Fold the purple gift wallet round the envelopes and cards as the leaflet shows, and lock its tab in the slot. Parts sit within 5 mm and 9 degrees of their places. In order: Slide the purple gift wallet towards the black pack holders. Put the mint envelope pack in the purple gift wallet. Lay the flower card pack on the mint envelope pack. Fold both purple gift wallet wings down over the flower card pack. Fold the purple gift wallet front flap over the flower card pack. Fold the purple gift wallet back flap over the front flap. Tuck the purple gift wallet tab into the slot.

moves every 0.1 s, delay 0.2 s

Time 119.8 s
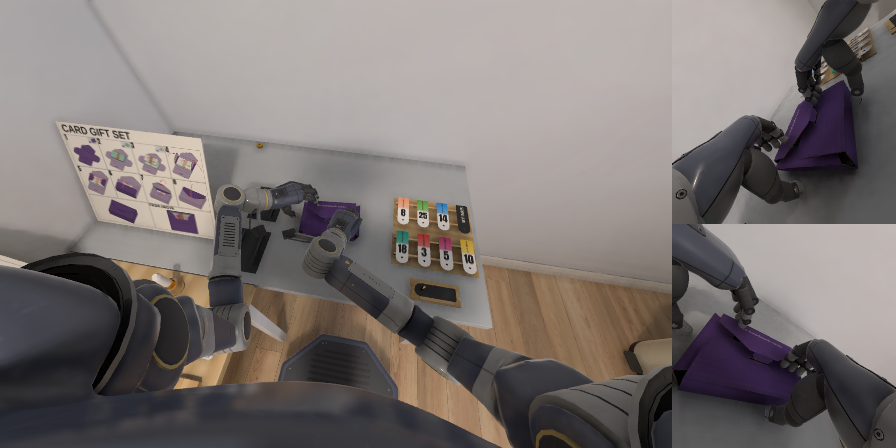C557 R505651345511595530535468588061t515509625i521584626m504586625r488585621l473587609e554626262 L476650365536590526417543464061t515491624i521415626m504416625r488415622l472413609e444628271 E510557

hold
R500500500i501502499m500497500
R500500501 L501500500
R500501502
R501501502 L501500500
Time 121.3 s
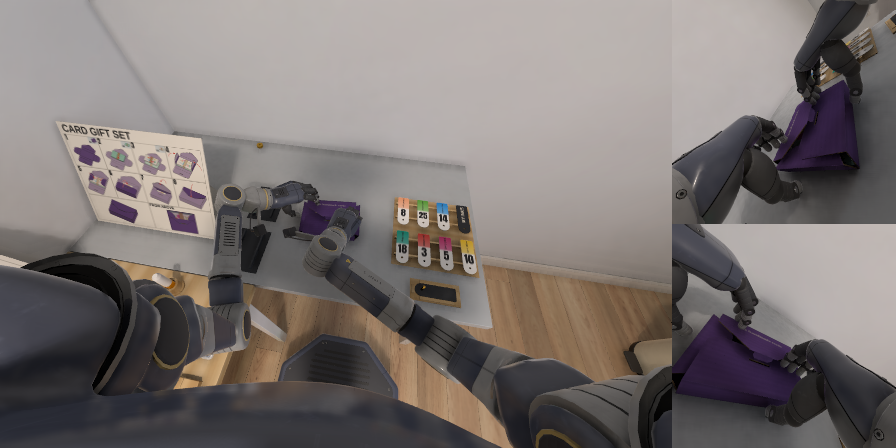C557 R505650346510595530535468588060t515509625i522584626m504584625r488585621l473587609e555625263 L477650365536590526417543464061t515491624i521415626m504416625r488415622l472413609e444628271 E510557

L500499498i500502499
R502500500
Ri500502499 L500500499
Ri499502499
hold
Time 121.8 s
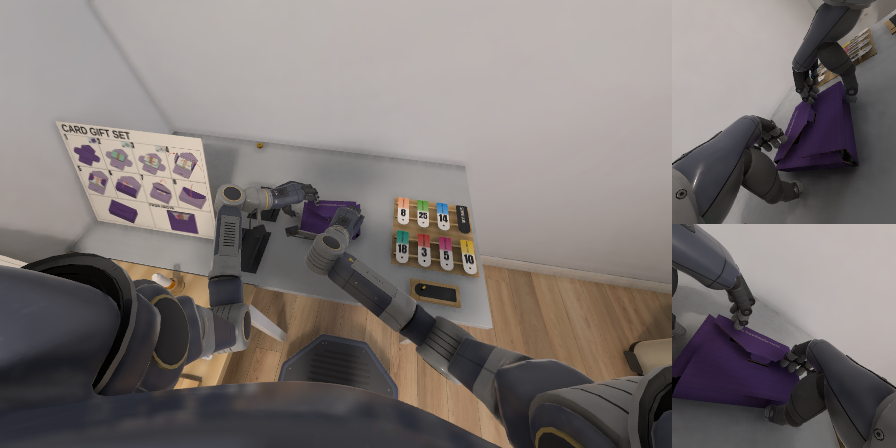C557 R507650347510595530535468588061t515509625i522585626m504585625r488585621l473587609e555626262 L477650365536590526417543464060t515491624i521415625m504416625r488415622l472413609e444628271 E510557

Ri499501500m499500500
Li500502501
R501500499
R502500498i500499500
hold
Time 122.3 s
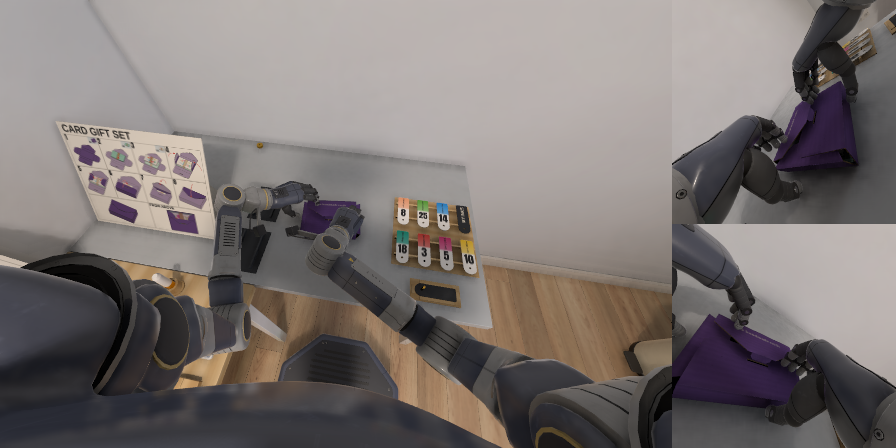C557 R507650347510595530535468588062t515509625i521586625m504585625r488585621l473587609e555626262 L477650365536590526417543464061t515491624i521415625m504416625r488415622l472413609e444628271 E510557

Rm500499500
Ri500499500
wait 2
Rm501499500 L501499499
Li500501500
Rm501498500 L500499498
hold
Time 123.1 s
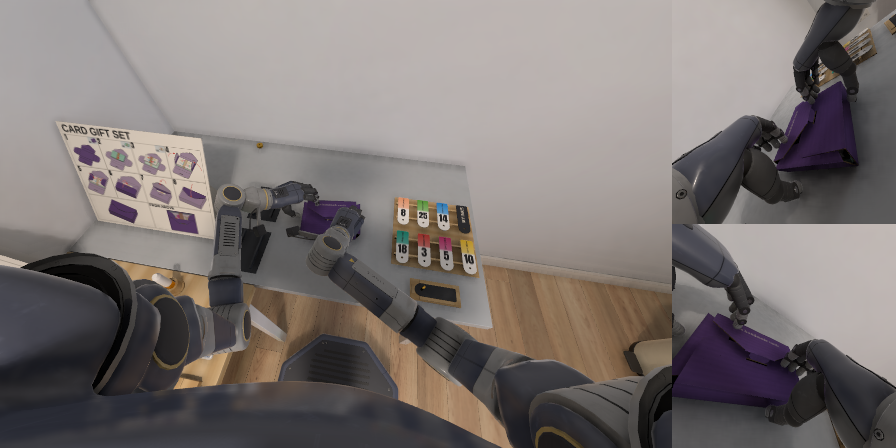C557 R507650347510595530535468588061t515509625i521585625m504585625r488585621l473587609e555626262 L477650365536590526417543464060t515491624i521416626m504416625r488415622l472413609e444628271 E510557

Li499500499
hold
Rm500498500
hold
hold
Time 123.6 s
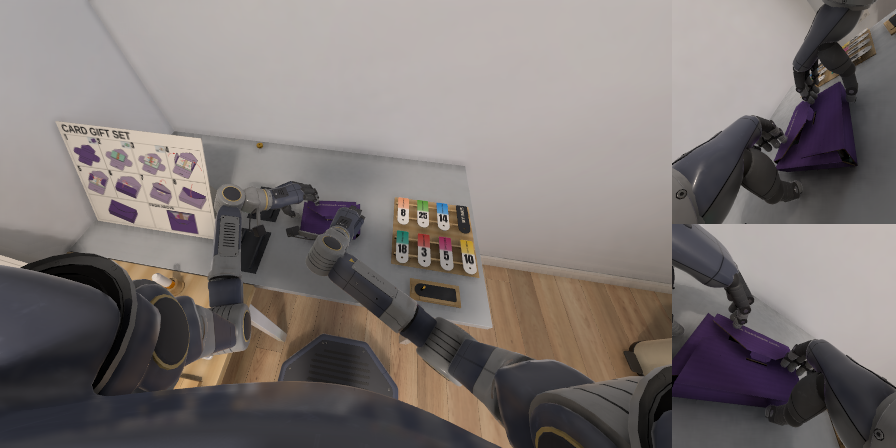C557 R507650347510595530535468588061t515509625i521585625m504585625r488585621l473587609e555626262 L476650364536590526417543464061t515491624i520415625m504416625r488415622l472413609e444628271 E510557

L501500498i500501501
hold
Li501501501
L500501499
Rm499498500
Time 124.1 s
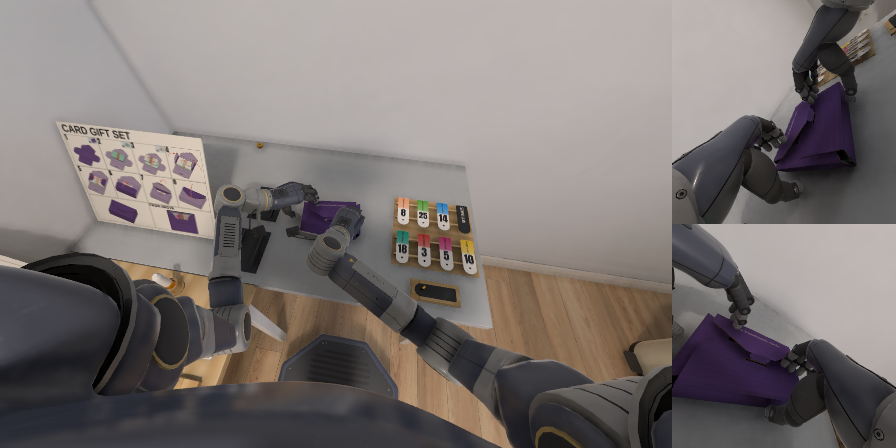C557 R507650347510595530535468588061t515509625i521585625m504585625r488585621l473587609e555626262 L477650364536590526417543464060t515491624i521416626m504416625r488415622l472413609e444628270 E510557

L501501499
hold
hold
Li500500499
hold
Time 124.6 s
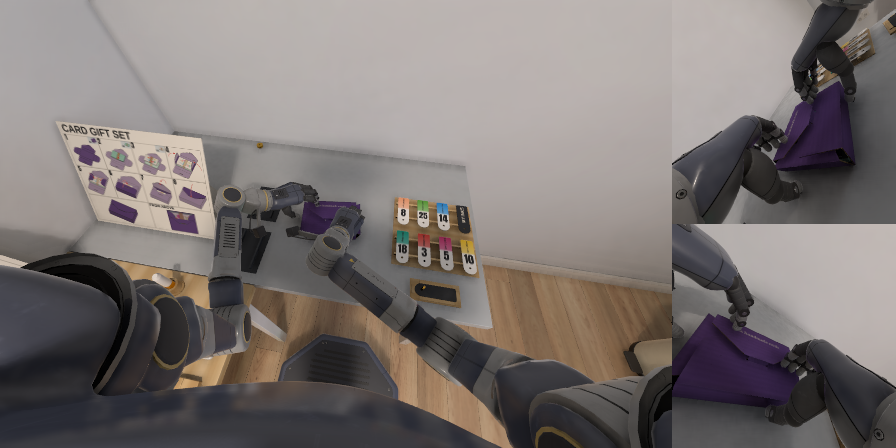C557 R507650347510595530535468588061t515509625i521585625m503585625r488585621l473587609e555626262 L477650364536590526417543464060t515491624i521416626m504416625r488415622l472413609e444628270 E510557

hold
R500499499m501499500 L500500499500500501500
L500500499501499502500
R500499500 L501500499501499502500
R501498500 L501500499501499502500
Li499501501
